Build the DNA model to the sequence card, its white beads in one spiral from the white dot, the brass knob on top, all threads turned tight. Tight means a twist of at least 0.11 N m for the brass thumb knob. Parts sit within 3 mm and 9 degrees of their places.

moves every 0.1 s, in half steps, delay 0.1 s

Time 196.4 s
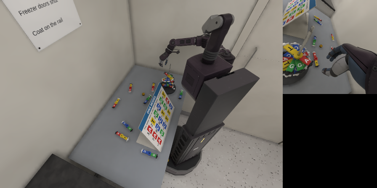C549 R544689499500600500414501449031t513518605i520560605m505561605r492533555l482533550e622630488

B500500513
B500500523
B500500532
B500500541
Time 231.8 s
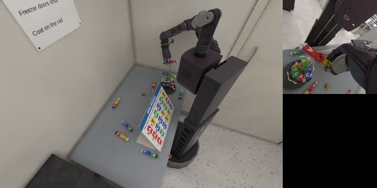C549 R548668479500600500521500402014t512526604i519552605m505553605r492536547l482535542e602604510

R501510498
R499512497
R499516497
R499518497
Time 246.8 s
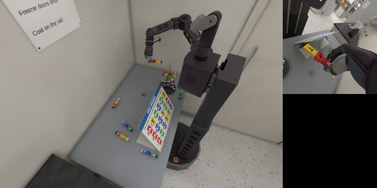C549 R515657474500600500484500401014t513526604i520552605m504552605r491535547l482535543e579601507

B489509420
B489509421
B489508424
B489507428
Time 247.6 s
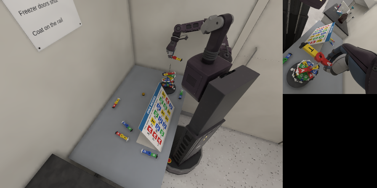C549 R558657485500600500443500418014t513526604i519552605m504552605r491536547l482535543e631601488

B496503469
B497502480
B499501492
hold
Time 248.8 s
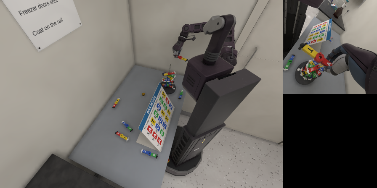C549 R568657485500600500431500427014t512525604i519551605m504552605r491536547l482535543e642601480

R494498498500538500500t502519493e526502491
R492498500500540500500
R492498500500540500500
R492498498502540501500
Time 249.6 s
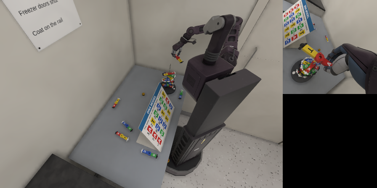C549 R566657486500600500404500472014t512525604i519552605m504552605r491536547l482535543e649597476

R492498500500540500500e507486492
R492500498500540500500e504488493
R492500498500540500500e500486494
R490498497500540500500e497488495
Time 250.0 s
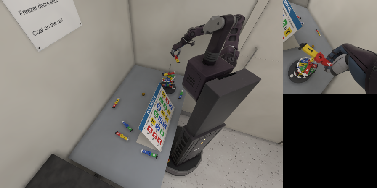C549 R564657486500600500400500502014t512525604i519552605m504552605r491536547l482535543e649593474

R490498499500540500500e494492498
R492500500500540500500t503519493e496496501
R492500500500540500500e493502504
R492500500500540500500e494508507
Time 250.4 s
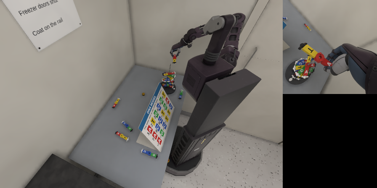C549 R563657486500600500403500526014t512525604i519552605m504552605r491536547l482535543e648592474

R492500500500540500500e488506507
R492504500500540500500
R492514500500540500500
R492526498500538500500
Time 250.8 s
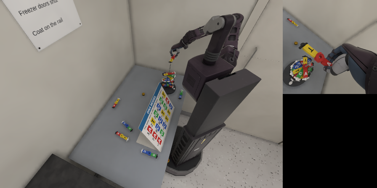C549 R562658487500600500414500551014t513525604i519552605m504552605r491536547l482535543e646593476

R492542498502526501500
R496550499
R498538499
hold
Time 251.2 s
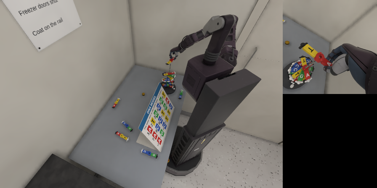C549 R561665487500600501425499566014t513525604i519552605m504552605r491536547l482535543e641597479

hold
hold
R497502497
R497508497
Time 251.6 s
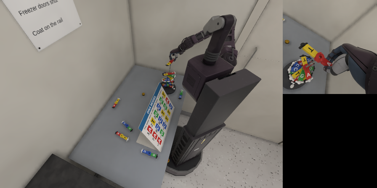C549 R561667487500600501425499566014t513525604i519552605m504552605r491536547l482535543e641598480

R498512499
R498512499
R499514498
R499516498
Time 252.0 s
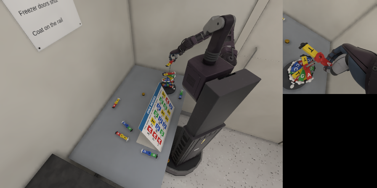C549 R560669487500600501425499566014t513525604i519552605m504552605r491536547l482535543e641600480

R499518498
R499518498
R499518498
R499518498
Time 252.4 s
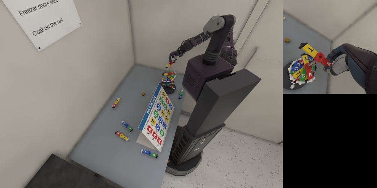C549 R560673487500600501425500566014t513525604i519552605m504552605r491536547l482535543e640603481

R499512498e493502502
Re500494500
hold
hold
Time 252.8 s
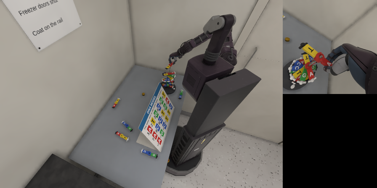C549 R560675487500600501425499566014t513525604i519552605m504552605r491536547l482535543e639603482

hold
R499514498
R501532498498502499500
R501546498
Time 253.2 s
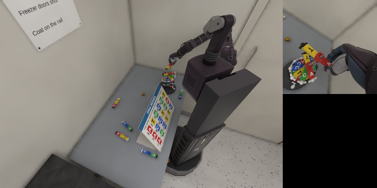C549 R561677487500600500425500566014t513525604i519552605m504552605r491536547l482535543e639604482

R498552499
R498554499
R499554498
R499548498
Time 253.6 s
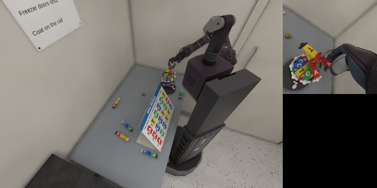C549 R561689487500600499425500566014t513525604i519552605m504552605r491536547l482535543e637614484

R499540498
R499528498
R499520498e493508502
R499510498e498502501
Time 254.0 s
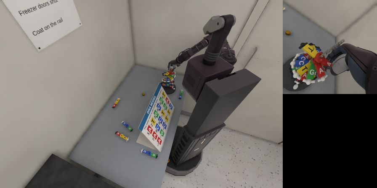C549 R561695487500600500425500566014t513525604i519552605m504552605r491536547l482535543e637619485

hold
hold
hold
Rt501510497i500495498m500496498
R499500498t499500500i500499500m500499500
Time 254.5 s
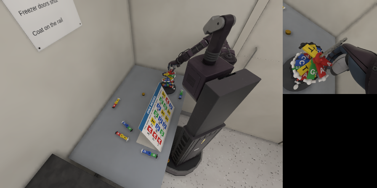C549 R561696487500600500425500566014t513525604i519552605m504552605r491536547l482535543e636619485

Rt500498500i500502500m500502500
Rt500496500i499504500m500504500
Rt500494500i500508500m500509500r500500501l500500501
Rt500494500r500497503l501498503
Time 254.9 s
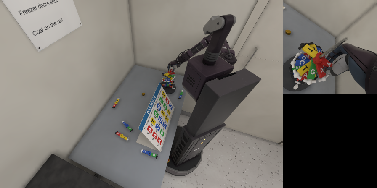C549 R561696487500600500425500566020t512522604i519554605m505555605r491536547l482535543e636619485

Rt500497500m501505500r500498505l500499503
Rr500499503l501498504
R500486500r500500502l500499504
R500462500r500500502
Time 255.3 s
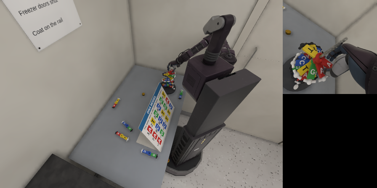C549 R561696487500600500425500566031t512518604i519560605m505561605r492534551l482533547e636619485

R511440512l500500502
R532426532r500500502e557456477
R559446540501498498500r500500502l500500501e582474468
R583486529500496500500e600514459
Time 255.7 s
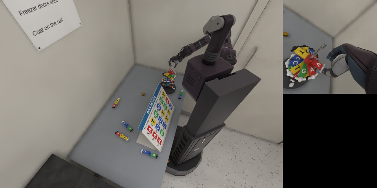C549 R567683492500600500425500566030t512518604i519560605m505561605r492534554l482533549e646611481

R592530506500494500500r500500502e601538455
R589556487500494500500e590560451
R580572470501492498500
R569578456501490498500
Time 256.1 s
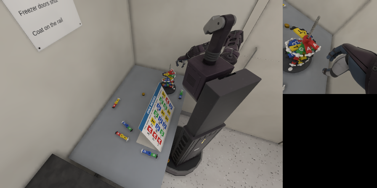C549 R583691492500600500423500563030t512518604i519560605m505561605r492533556l482533550e661618474

R552582445500486500500e548554458
R535584431500482500500
R515582423500478500500
R493578417500474500500
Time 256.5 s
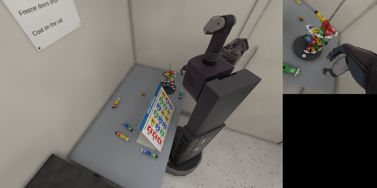C549 R593709479500600500415500553030t512518604i519560605m505561605r492534556l482533550e671631466

R480582419500474500500
R480586427500478500500
R486584448500484500500
R491576472
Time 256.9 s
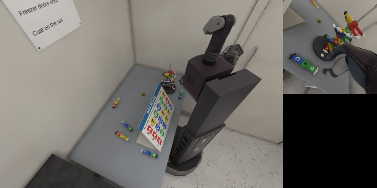C549 R590724466500600500408500540030t512518604i519560605m505561605r492534556l482533550e667641467

R496554493
R499526498
R498506499500500500500
hold
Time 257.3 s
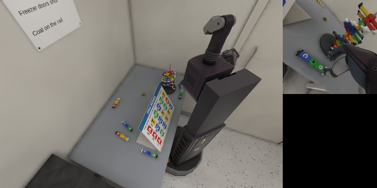C549 R589733464500600500407500538030t512518604i519560605m505561605r492534556l482533550e664649466

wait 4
R499500502
hold
hold
hold
R497522497
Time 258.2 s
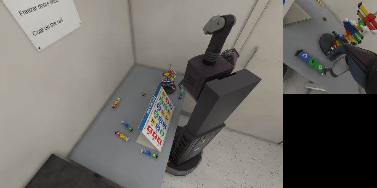C549 R589733464500600500408500538030t512518604i519560605m505561605r492534556l482533550e664649466

R497544497e484526499
R497554497
R499546498
R499536498
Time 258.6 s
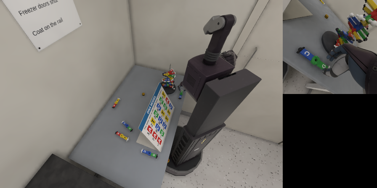C549 R589740464500600500408500538030t512518604i519560605m505561605r492534556l482533550e661653466

R499524498
R498512499
R498504499
hold
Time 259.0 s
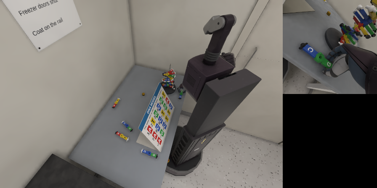C549 R589745464500600500408500538030t512518604i519560605m505561605r492534556l482533550e660657465

hold
Rt500505500i500495500m500495500
hold
Ri500495500m500495500
Rt500504500i500495500m500495500
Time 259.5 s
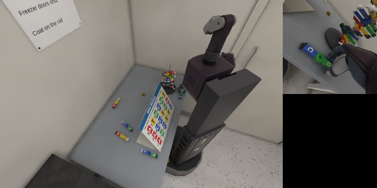C549 R589745464500600500408500538024t512521604i519557605m505558605r492534556l482533550e660657465

Rt500504500i500495500m500495500
Ri500495500m500495500
Rt500499500i500499500
Rt501507498i500496498m500497498r500500499
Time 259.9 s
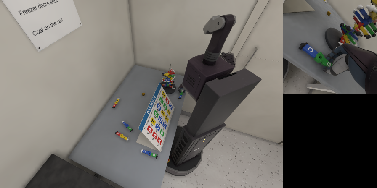C549 R589745464500600500408500538017t512524605i520553606m506553606r492534556l482533550e660657465

Rt502515495i499494497m499494497r500500497l501500498
Rt502521493i499491497m499492496
hold
R498498499r500500498l501500498
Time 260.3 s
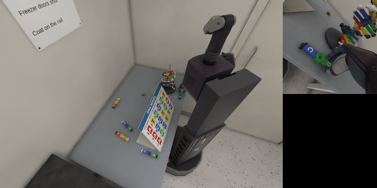C549 R589745464500600500408500538015t513525604i520552605m505552605r492533553l482533548e660657465

R498494499r500500498
R498476499r500500498l501500498
R500452500
R499424504500498500500i498490497r500500498l500500498
